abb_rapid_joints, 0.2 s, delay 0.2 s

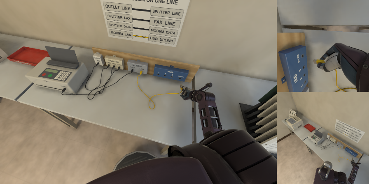R joints -11 25 29 97 43 -58 135, 439 -434 74, 96 17 -20, -14 -31 -94, 1, tips 13 29 104, 13 47 105, 6 38 53, -8 35 48, -18 35 43. Torso joints 685. Base. Head -19 55. Camera 118 -26 655, 54 -18 -82, -32 -95 0
MoveAbsJ [-10.6,25.4,29.1,97.3,42.6,-57.8,134.5], vmax, fine, tool0;
g_MoveTo 1.3;
Set_thumb [12.8,28.6,104.1];
Set_index [13.5,47.0,105.4];
Set_middle [5.6,37.9,53.4];
Set_ring [-8.2,35.3,47.8];
Set_little [-18.3,34.8,43.5];
Set_torso [685.2];
Set_base [0.0,0.0,0.0];
Set_head [-18.7,55.2];

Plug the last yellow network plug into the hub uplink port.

MoveAbsJ [-3.4,24.4,30.7,86.5,51.3,-57.1,135.7], vmax, fine, tool0;
g_MoveTo 0.0;
Set_thumb [13.8,35.7,102.1];
Set_index [14.5,39.6,102.4];
Set_middle [5.6,37.4,54.0];
Set_ring [-8.2,35.4,47.7];
Set_little [-18.1,34.9,43.4];
Set_base [-0.1,0.0,0.0];
